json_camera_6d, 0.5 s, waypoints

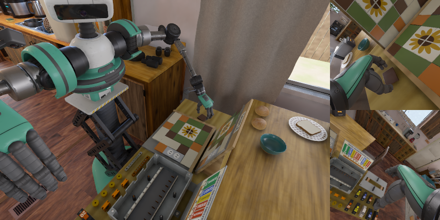R -223 89 295, -2 76 65, 85 36 -39, 96, tips 15 -12 123, 21 106 124, 4 106 125, -13 107 122, -28 104 102. L 242 29 1071, -1 75 66, -67 -50 55, 57, tips 15 -11 125, 24 -83 126, 6 -82 126, -10 -40 66, -21 -39 59. Base. Camera 1556, 2 -75 -66
{"right": {"position": [-0.223, 0.089, 0.295], "rotation": [0.532, -0.546, 0.647, 0.847, 0.358, -0.393], "gripper": 0.096, "thumb": [0.015, -0.012, 0.123], "index": [0.021, 0.106, 0.124], "middle": [0.004, 0.106, 0.125], "ring": [-0.013, 0.107, 0.122], "little": [-0.028, 0.104, 0.102]}, "left": {"position": [0.242, 0.029, 1.071], "rotation": [-0.740, 0.441, -0.508, -0.673, -0.496, 0.549], "gripper": 0.057, "thumb": [0.015, -0.011, 0.125], "index": [0.024, -0.083, 0.126], "middle": [0.006, -0.082, 0.126], "ring": [-0.010, -0.040, 0.066], "little": [-0.021, -0.039, 0.059]}, "base": [0.000, 0.000, 0.000]}

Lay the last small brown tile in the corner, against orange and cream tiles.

{"right": {"position": [-0.223, 0.089, 0.295], "rotation": [0.532, -0.546, 0.647, 0.847, 0.358, -0.393], "gripper": 0.096, "thumb": [0.015, -0.012, 0.123], "index": [0.021, 0.106, 0.124], "middle": [0.004, 0.106, 0.125], "ring": [-0.013, 0.107, 0.122], "little": [-0.028, 0.104, 0.102]}, "left": {"position": [0.239, 0.044, 1.082], "rotation": [-0.746, 0.434, -0.506, -0.666, -0.506, 0.548], "gripper": 0.054, "thumb": [0.015, -0.013, 0.125], "index": [0.024, -0.081, 0.126], "middle": [0.006, -0.079, 0.126], "ring": [-0.010, -0.040, 0.066], "little": [-0.021, -0.039, 0.060]}, "base": [0.000, 0.000, 0.000]}
